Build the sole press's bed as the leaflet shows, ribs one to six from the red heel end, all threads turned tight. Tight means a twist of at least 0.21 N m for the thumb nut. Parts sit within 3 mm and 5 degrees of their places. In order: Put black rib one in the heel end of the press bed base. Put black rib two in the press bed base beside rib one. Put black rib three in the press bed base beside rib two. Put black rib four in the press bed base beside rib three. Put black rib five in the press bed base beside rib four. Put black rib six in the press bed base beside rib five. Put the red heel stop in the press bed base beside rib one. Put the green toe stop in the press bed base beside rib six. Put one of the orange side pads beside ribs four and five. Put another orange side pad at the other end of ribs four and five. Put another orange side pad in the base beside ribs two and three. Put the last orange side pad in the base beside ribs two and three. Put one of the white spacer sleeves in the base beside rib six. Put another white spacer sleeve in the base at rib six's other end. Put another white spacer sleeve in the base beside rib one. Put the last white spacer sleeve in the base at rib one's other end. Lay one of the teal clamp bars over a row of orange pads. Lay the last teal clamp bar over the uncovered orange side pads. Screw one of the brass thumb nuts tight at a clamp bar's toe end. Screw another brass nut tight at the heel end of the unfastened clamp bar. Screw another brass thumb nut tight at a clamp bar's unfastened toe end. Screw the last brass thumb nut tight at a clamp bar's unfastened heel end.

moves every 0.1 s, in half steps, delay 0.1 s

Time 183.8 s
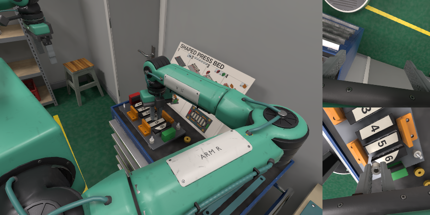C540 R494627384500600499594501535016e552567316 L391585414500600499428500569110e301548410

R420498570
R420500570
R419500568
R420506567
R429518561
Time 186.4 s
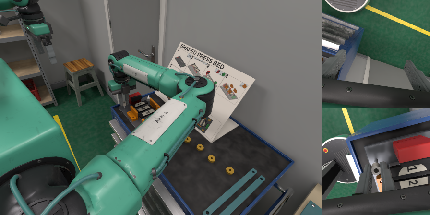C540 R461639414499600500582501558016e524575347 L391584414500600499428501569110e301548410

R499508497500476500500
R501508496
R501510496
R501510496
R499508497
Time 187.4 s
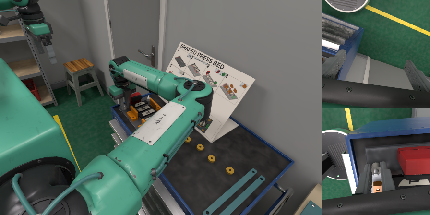C540 R461645414499600499575501566016e524578347 L391584414500600499428501569110e301548410

R499506497
hold
R501500496501500498511
hold
hold
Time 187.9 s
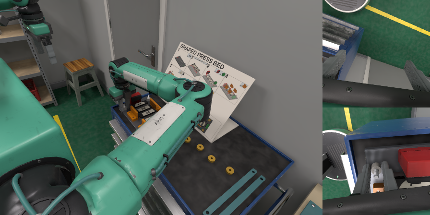C540 R460646414500600500575500566027e524579347 L391584414500600499428501569110e301548410

hold
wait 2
R499482497
R503464495
R512440486500496500500
R525424473500490500500
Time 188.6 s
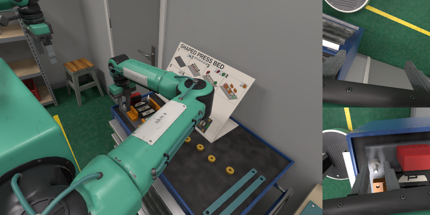C540 R461638413500600500574500567027e526575346 L391584414500600499428501569110e301548410

R551438452500480500500
R570462434500472500500
R580482426499468502500
R582492423499466502500
R581498422500466500500
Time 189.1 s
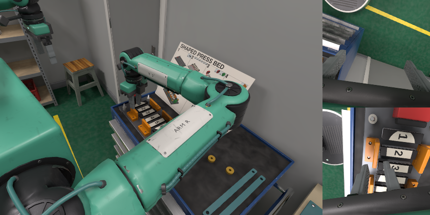C540 R480629396500600500554500584027e544569328 L392584414500600499428501569110e301548410

R581500422500468500500
R581500422500468500500
R581500422498466499500
R582500423497466501500e545500403
R582500423497468501500e540496397
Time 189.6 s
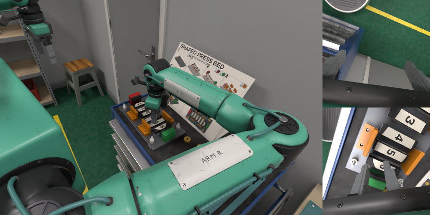C540 R503629375499600500525500597027e560570301 L391584414500600499428501569110e300548411

R581498422500468500500
R580498423500466500500
R581496424500466500500
R581500422498468499500
R581498422498468499500e507502392
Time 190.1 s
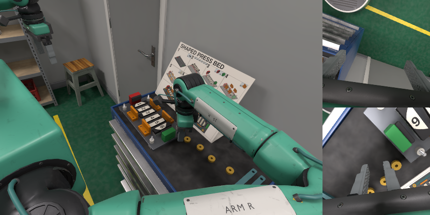C540 R523629357499600501496499600027e566571277 L391584414500600499428501569110e301549410

R582498423499466502500e499502396
R580500423500466500500e492500399
R580500423500466500500
R580498423500466500500
R580498423498468499500
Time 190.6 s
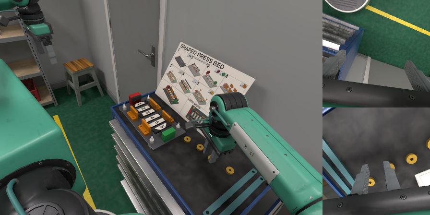C540 R546629336499600501465499594027e565572247 L392584414500600499428501569110e301549410

R574500429498470499500
R565498438500472500495
R547498454500480500500
R528498473498488499500
R511498488
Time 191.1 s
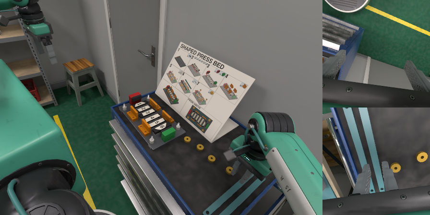C540 R563629320499600500443499582022e559574227 L392584414500600499428500569110e301548410

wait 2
R498500499
hold
R498498499
hold
R498498499
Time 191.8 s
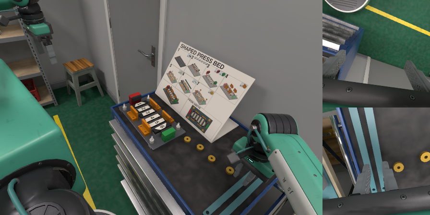C540 R564629319499600499442500582022e559575226 L392584414500600499428500569110e301548410

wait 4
R497498501
hold
hold
hold
R499510497
R499522497e501498503
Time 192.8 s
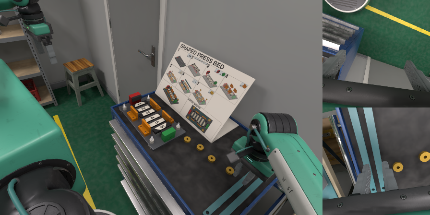C540 R564630319499600499442500582022e559575226 L392584414500600499428500569110e301548410

R498536499
R498546499
R498552499
R498552499
R499546497
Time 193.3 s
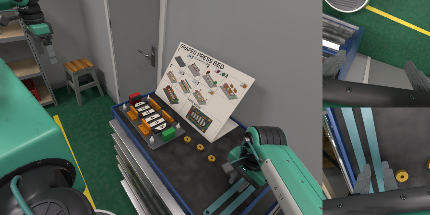C540 R564641319499600499442500582022e559576227 L392584414500600499428500569110e301548411

R499536497
R498524499
R498512499
R498504499
hold
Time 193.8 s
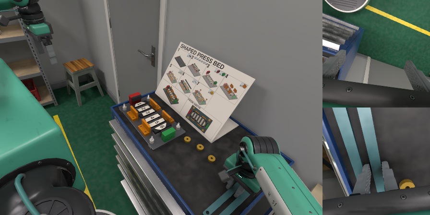C540 R564649319499600499442500582022e559579228 L392584414500600499428500569110e301548411

hold
R499498497500498500487
hold
hold
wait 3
R498484499
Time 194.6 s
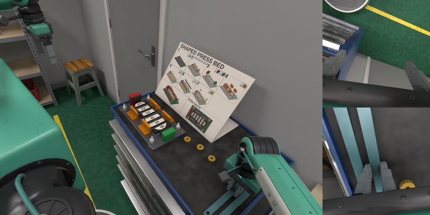C540 R564649319499600499442500581017e559579228 L392584414500600499428500569110e301548411

R497464501500502500500
R491438511500506500500
R481418526500512500500e509476523 Le500498500
R468422548500524500500e517474547
R455436568500534500500e522478568
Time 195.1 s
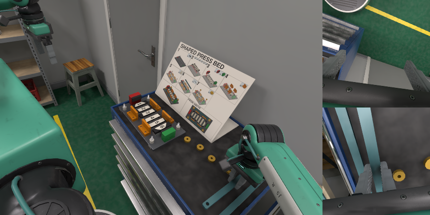C540 R562637322499600499446500584017e560576229 L392584414500600499428500569110e301548411

R447462580500540500500e524486588
R441482588500544500500e521488598
R440492590500546500500
R440494587501544498500
R439498589501544498500
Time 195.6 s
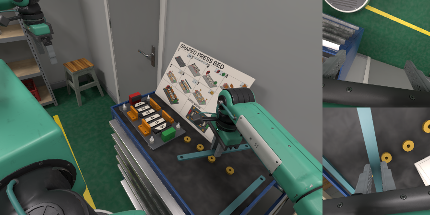C540 R548628344499600499482501598017e566571253 L392584414500600499428500569110e301548410

R440500590500546500500
R440498590500546500500
R440498587503546499500e485490605
R440498587503546499500
R441496588501544498500
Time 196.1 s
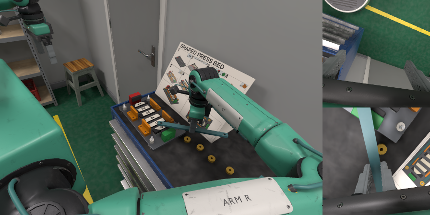C540 R531628370499600499526501597017e565570283 L392584414500600499428500569110e301548410

R441498588501544498500
R441498588503546499500
R441502586503546499500
R442506584500544500500
R449516577500540500500
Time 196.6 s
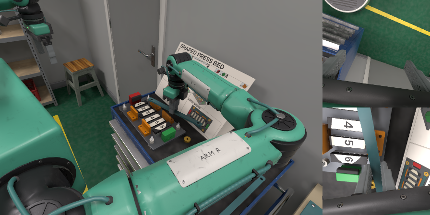C540 R513628398499600499568501574017e552570316 L391584414500600499428500569110e300548410

R459528562501532498500
R477532535503520499500
R492526512
R499514497502502501500
hold
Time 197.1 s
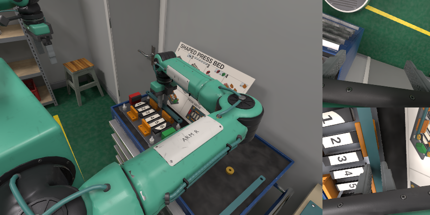C540 R505635410499600500581501558017e546574326 L391584414500600499428500569110e301548410

hold
hold
hold
R501502498
R501506498503500502500
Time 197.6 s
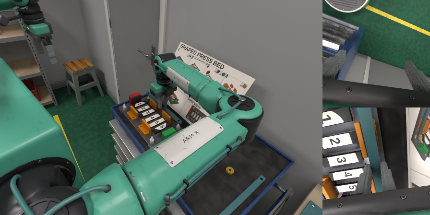C540 R505636410499600500582501558017e546574325 L391584414500600499428501569110e300548410

R499508497
R501506496
R499506497
R499508497
R499508497
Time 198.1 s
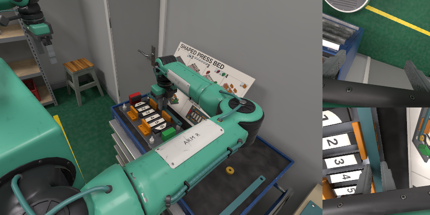C540 R506638410498600501582501558017e547576325 L391584414500600499428500569110e300548410

R499508497
R501508496
R501508496
R499506497
R499506497
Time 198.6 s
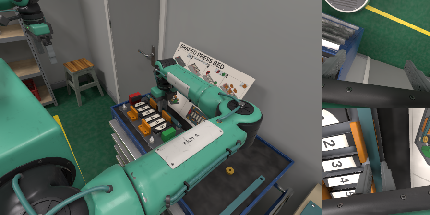C540 R506641410498600501582501558017e547577325 L391584414500600499428501569110e300548410

hold
R501500498501500498510
R501500498500500500506
hold
hold
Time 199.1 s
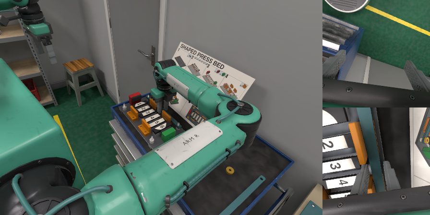C540 R506642410498600501581501558023e547578325 L391584414500600499428501569110e300548410

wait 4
R501498496
hold
hold
hold
R501482496
